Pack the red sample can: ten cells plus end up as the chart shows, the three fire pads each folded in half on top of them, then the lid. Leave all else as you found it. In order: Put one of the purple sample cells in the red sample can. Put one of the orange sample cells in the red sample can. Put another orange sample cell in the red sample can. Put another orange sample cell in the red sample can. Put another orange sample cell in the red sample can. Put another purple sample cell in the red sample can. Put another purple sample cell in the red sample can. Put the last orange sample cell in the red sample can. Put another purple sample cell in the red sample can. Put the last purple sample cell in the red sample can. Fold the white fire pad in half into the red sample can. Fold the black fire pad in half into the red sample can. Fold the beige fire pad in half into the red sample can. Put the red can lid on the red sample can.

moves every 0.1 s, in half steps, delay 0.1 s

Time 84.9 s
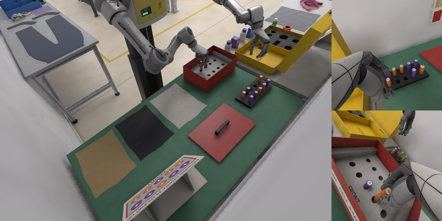C552 R541697501500600500592500461012t516535634i526562636m506565635r489547560e470638436 L622677480478595478432501574031t515473634i526426635m507426635r489456571e582629591

Rt500516494 L524512461517502481500
Rt500516495 L523514464517502481500
Rt500516495 L522518467516502484500
Rt500516495 L521524468513502486500
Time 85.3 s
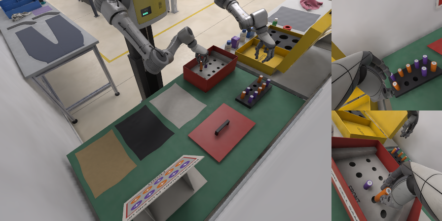C552 R541697501500600500592500461012t516535634i526562636m506565635r489547560e470638436 L628680473489599489433501575031t515473634i526426635m507426635r489456571e584630581

Rt500516495 L518530471509502488500
Rt500516495 L515536478508500491500
Rt500516495 L510536485507500492500
Rt499516495 L504534491
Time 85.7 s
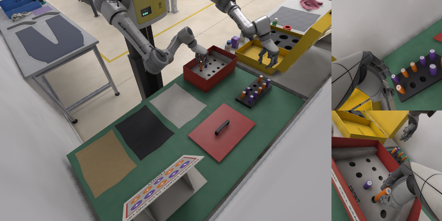C552 R541697501500600500592500461012t516535634i526562636m506565635r489547560e470638436 L633686467497600498434499575031t515473634i526426635m507426635r489456571e584632570

Rt499516495 L502530495502500496500
Rt499516495 L498526497
Rt499516495 L499520498
Rt499516495 L499516498
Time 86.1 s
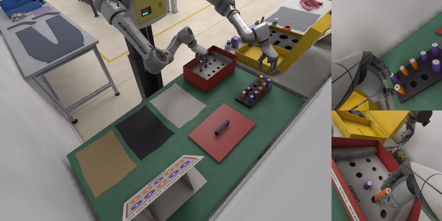C552 R541697501500600500592500461012t516535634i526562636m506565635r489547560e470638436 L634694466499600500434499575031t515473634i526426635m507426635r489456571e582635566

Rt499516495 L497510499
Rt499516495 L496506500
Rt499516495
Rt499516495
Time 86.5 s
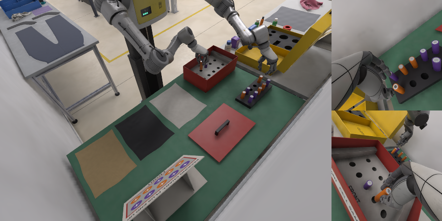C552 R541697501500600500592500461012t516535634i526562636m506565635r489547560e470638436 L634697466499600500434499575031t515473634i526426635m507426635r489456571e581636565

Rt499516495
Rt499516495
Rt499516495
Rt499516495
Rt499516495
Rt499516495
Rt499516495 L496494500
Rt499516495
Rt499516495
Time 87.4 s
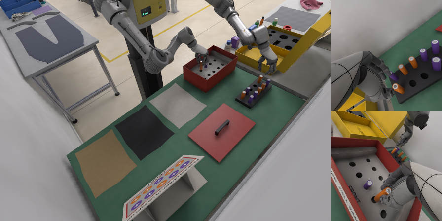C552 R541697501500600500592500461012t516535634i526562636m506565635r489547560e470638436 L634697466500600500434499575031t515473634i526426635m507426635r489456571e581636565

Rt499516495 L498498501
R498500501t499516495
R497502502502500499500t499516495
R497504502503500498500t499516495
R496506500503500498500t498516495
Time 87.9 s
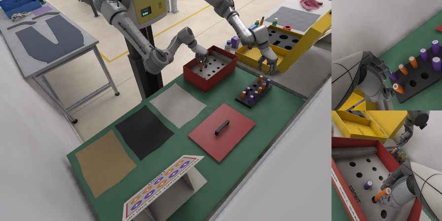C552 R541698501501600501592500461012t516535634i526562636m506565635r489547560e469638436 L634697466500600500434499575031t515473634i526426635m507426635r489456571e581636565

R496508500t498516495
R496506500501500497500t498516495
R498506501t498516495
R497506499t498516495
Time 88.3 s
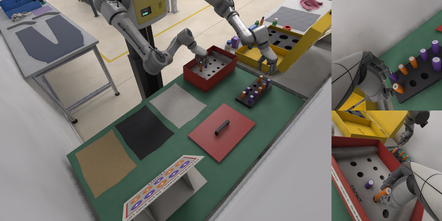C552 R541699502502600502592499461012t516535634i526562636m506565635r489547560e468639436 L634697466500600500434499575031t515473634i526426635m507426635r489456571e581636565

R497506499t498516495
R497506499t498516495e504496500
R498506501t498516495
R498504501t498516495
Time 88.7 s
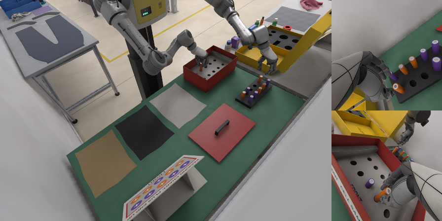C552 R541701501502600502592499461012t516535634i526562636m506565635r489547560e468640436 L634697466500600500434499575031t515473634i526426635m507426635r489456571e581636565

R497506502t498516495
R496506500t498516495
R497504499t498516495
Rt498516495
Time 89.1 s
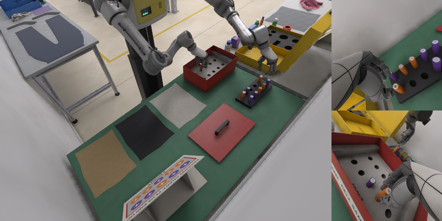C552 R541703502502600502592499461012t516535634i526562636m506565635r489547560e468640437 L634697466500600500434499575031t515473634i526426635m507426635r489456571e581636565

Rt498516495
Rt498516495
Rt498516495
Rt498516495
Rt498516495
Rt498516495
R496496500t498516495
Rt498516495
Rt497516495
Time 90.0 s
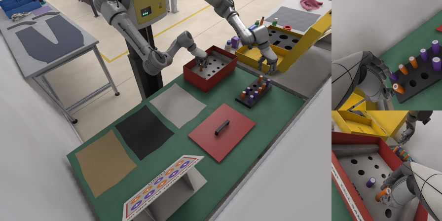C552 R541703501502600502592499461012t516535634i526562636m506565635r489547560e468640437 L634697466500600500434499575031t515473634i526426635m507426635r489456571e581636565

Rt497516495
R497500499t497516495
R497506499t497516495
R498514501t497516495
R497518502t497516495
R497520502t497516495
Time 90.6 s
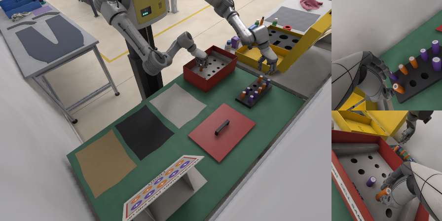C552 R541705501502600502592499461012t516535634i526562636m506565635r489547560e467642437 L634697466500600500434499575031t515473634i526426635m507426635r489456571e581636565

R497518499t497516495
R497514499t497516495
R497510499t497516495
R498508501t497516495
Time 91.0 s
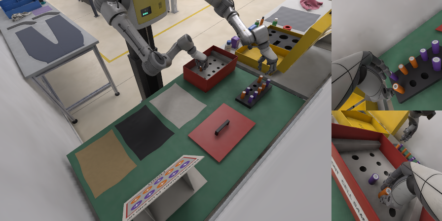C552 R541709501502600502592499461012t516535634i526562636m506565635r489547560e466643438 L634697466500600500434499575031t515473634i526426635m507426635r489456571e581636565

Rt497516495e504496500
Rt497516495
Rt497516495
Rt497516495
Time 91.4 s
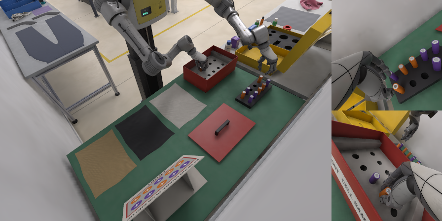C552 R541710501502600502592499461012t516535634i526562636m506565635r489547560e466643438 L634697466500600500434499575031t515473634i526426635m507426635r489456571e581636565

Rt497512496i499493497m500494497
Rt499504499i500498499m500498499
Rt500499500i500501500m500501500
hold
Ri499501500m500501500
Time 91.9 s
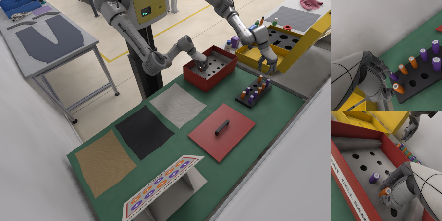C552 R541710501502600502592499461014t516534634i527563636m506565635r489547560e466643438 L634697466500600500434499575031t515473634i526426635m507426635r489456571e581636565

Rt500499500i499501500m500501500
Rt500497500i500503500m500503500
Rt499493500i500509500m500507500r500499503
Ri500510500m500507500r500497506
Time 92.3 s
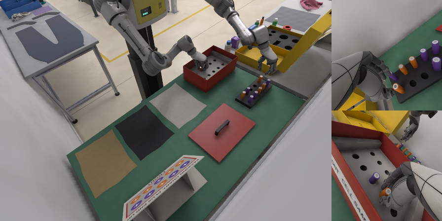C552 R541710501502600502592499461019t515531634i526565636m506568635r489547560e466643438 L634697466500600500434499575031t515473634i526426635m507426635r489456571e581636565

Rt499497500m500504500r500497507
Ri500502499r500498507
Rt500501500r500499505
hold
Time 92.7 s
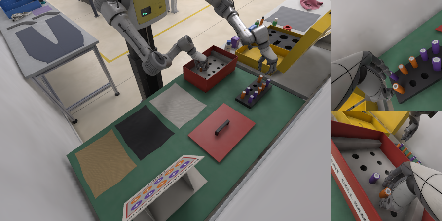C552 R541710501502600502592499461031t515527634i526574635m506574635r489543569e466643438 L634697466500600500434499575031t515473634i526426635m507426635r489456571e581636565

Rr500500502
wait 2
R496488500 L496504500t500499500
R496476500 L496514500t501494499i499502500m500502500
R498466501 L496520500t500498500i500501500m500501500
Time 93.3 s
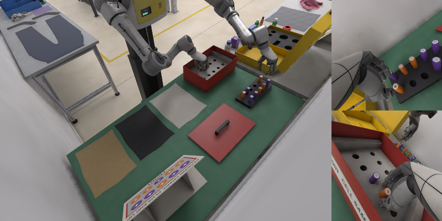C552 R541709501502600502592499461030t515527634i526573635m506574635r489543571e466643438 L634697466500600500434499575030t515473634i526426635m507426635r489456571e581636565

R498460501 L498520501t500497500i500501500m500501500
R497444499e515476487 L498520501t500492498i500504499m500504499r500500498
R497428499e520468482 L497520502t500499500i500501500m500501500r500501500
R495412496e518464478 L496520500t500502500r500500501
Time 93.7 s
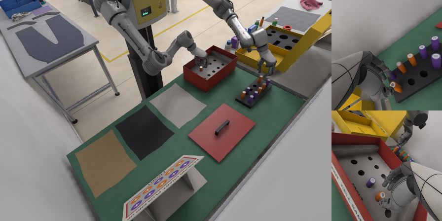C552 R541698501502600502592499461030t515527634i526573635m506574635r489543571e469638435 L634703466499600500434499575020t516466633i525429635m507429635r489456570e579639564

R490406487e513462474 L496520500t499505501r500500501
R478416464e496460456 L496520500
R466436441e473462440 L496520500
R457458423501502502500e450468432 L497518499
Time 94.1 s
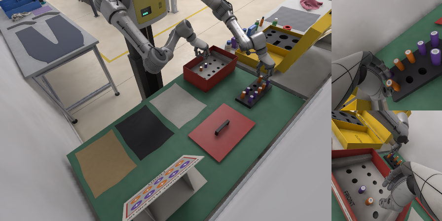C552 R539682498502600502592499461030t515527634i526573635m506574635r489543571e469632429 L634707466499600500434499575025t515470634i526429635m507428635r489456571e578640563

R451478413501504502500e435472431 L497512499
R449488410498506501500e426476434
R450490411498508501500e422476441 L497500502
R448492412498510501500e420472444
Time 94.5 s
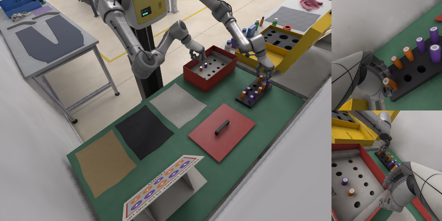C552 R528676478502600502591499458030t515527634i526573635m506574635r489543571e452625412 L634710465499600500434499575025t515470634i526429635m507428635r489456571e577641562

R443496413498512501500e416472449
R443498415499512503500e413474455
R440498415499514503500e409474462
R439500417498516501500e412472467
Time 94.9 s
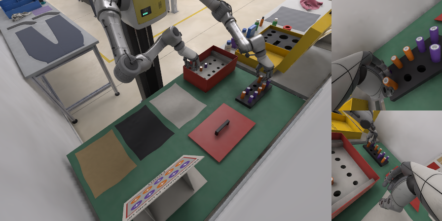C552 R516675459501600502587500451030t515527634i526573635m506574635r489543571e433619402 L634711466499600500434499575025t515470634i526429635m507428635r489456571e577641562

R439502417498516501500e409472473
R438506420498516501500e408472479
R436506419498516501500e408468483
R435508422500516500500e408466488
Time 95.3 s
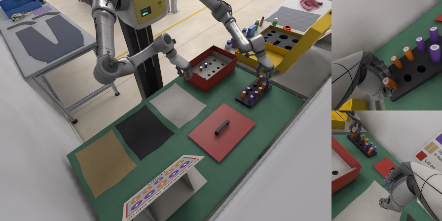C552 R505676443501600501581500442030t515527634i526573635m506574635r489543571e418615398 L634710466500600500434499575025t515470634i526429635m507428635r489456571e577641562

R435508422500516500500e411464493
R433510423498514501500e414462498 L498496501
R434510425498514501500
R432510426498514501500
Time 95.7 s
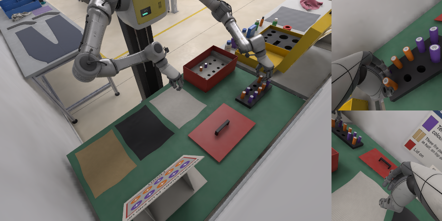C552 R492678426501600501574500433030t515527634i526573635m506574635r489543571e398608397 L634710466500600500434499575025t515470634i526429635m507428635r489456571e577641562

R435510426498512501500
R443508436500510500500e445460508
R452506449500508500500
R467504461
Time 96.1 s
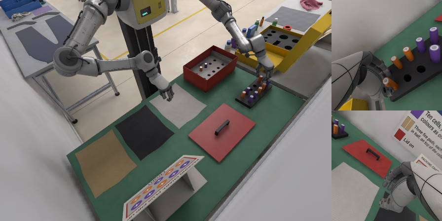C552 R478680411500600500568500427030t515527634i526573635m506574635r489543571e382600399 L634710466500600500434499575025t515470634i526429635m507428635r489456571e577641562

R479502475498504501500
R490500490
hold
hold
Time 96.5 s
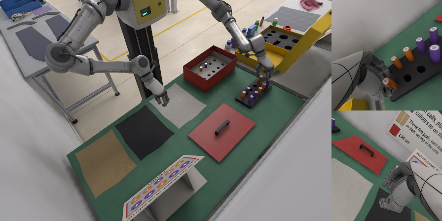C552 R473681404500600500566500425030t515527634i526573635m506574635r489543571e377596400 L634710465500600500434499575025t515470634i526429635m507428635r489456571e577641562

hold
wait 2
R500500504 L499498503
hold
hold
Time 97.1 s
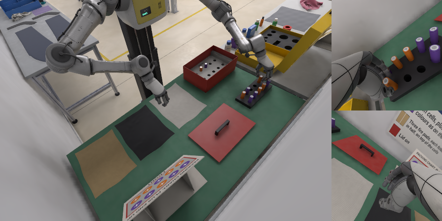C552 R474681405500600500566500425030t515527634i526573635m506574635r489543571e378597400 L634710466500600500434499575025t515470634i526429635m507428635r489456571e577641562

hold
L499498503t501496500i500503500m500503500
L502498503t501495500i500504500m500504500
Li500504500m500505500
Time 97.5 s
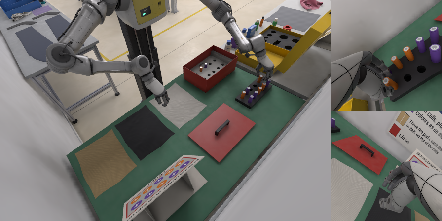C552 R474681405500600500566500425030t515527634i526573635m506574635r489543571e378597400 L634710466500600500434499575022t515468634i526430635m507430635r489456571e577641562

Lt501496500i500504500m500504500
Lt501496500i500505500m500504500
Lt500501500i499500500m500505500
Li500499500m500505500
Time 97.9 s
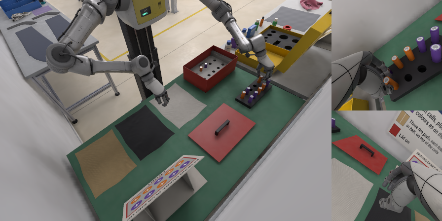C552 R474681405500600500566500425030t515527634i526573635m506574635r489543571e378597400 L634710466500600500434499575015t516466635i526434636m507435635r489456571e577641562

Lt501493498i499504499m500501499
Lt502484496i499507498m500502498r500500497
Lt501487497i499506499
Lt501488497i499506498m499504498r500500497
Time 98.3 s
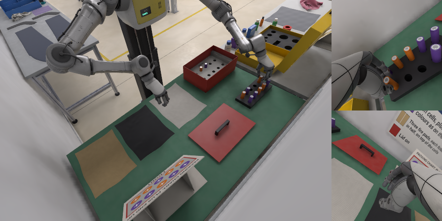C552 R474681405500600500566500425030t515527634i526573635m506574635r489543571e378597400 L634710466500600500434499575013t516464634i525433636m507436635r489456570e577641562

Lt501489497i499508498r500500497
L499496503t501488496i499509497m499505498r500500497
L499490503t501488496r500500497
L498480501t501487496r500499497
